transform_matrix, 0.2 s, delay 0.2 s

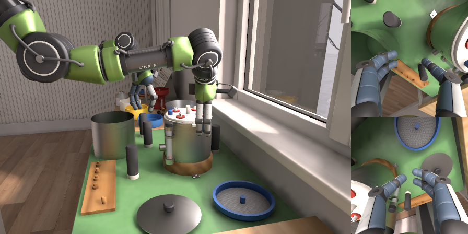R 663 -188 201, -1 0 -100, -41 -91 0, 12, tips 0 -15 145, 12 14 146, -12 14 146. L 512 92 205, 0 1 -100, 64 -77 -1, 51, tips 0 34 145, 12 -34 147, -12 -33 147. Base. Camera 450 -850 452, 18 94 -29, 98 -19 -1
right matrix: 0.913 -0.408 -0.005 0.663 -0.408 -0.913 0.001 -0.188 -0.005 0.001 -1.000 0.201; gripper: 0.012; thumb: 0.000 -0.015 0.145; index: 0.012 0.014 0.146; middle: -0.012 0.014 0.146
left matrix: 0.772 0.636 -0.001 0.512 0.636 -0.772 0.009 0.092 0.004 -0.008 -1.000 0.205; gripper: 0.051; thumb: 0.000 0.034 0.145; index: 0.012 -0.034 0.147; middle: -0.012 -0.033 0.147
base: 0.000 0.000 0.000

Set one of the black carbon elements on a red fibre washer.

right matrix: 0.913 -0.408 -0.005 0.663 -0.408 -0.913 0.000 -0.188 -0.005 0.002 -1.000 0.201
left matrix: 0.802 0.598 -0.003 0.531 0.598 -0.802 0.001 0.182 -0.002 -0.003 -1.000 0.163; thumb: 0.000 0.035 0.145; middle: -0.012 -0.034 0.146
